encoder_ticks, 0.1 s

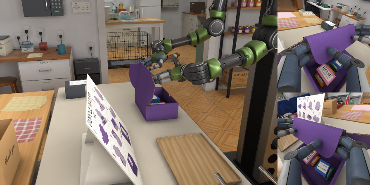R joints 8 2 75 80 -89 2, 563 -74 203, 70 65 -31, 66 -75 -9, 18, tips 0 -15 140, 12 24 145, -12 14 142. L joints 7 1 77 79 -87 3, 562 73 202, 71 -63 -31, -64 -76 8, 20, tips 0 18 141, 12 -23 145, -12 -16 143. Torso joints 772. Base. Camera 876 1119 545, -20 -91 -36, -98 22 -1
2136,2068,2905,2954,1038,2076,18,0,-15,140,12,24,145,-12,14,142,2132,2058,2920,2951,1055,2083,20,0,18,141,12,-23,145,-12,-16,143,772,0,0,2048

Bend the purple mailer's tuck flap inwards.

2156,2055,2928,2947,1021,2080,36,0,-32,145,12,32,146,-12,32,147,2152,2045,2942,2945,1035,2088,38,0,32,145,12,-32,146,-12,-32,146,772,0,0,2048
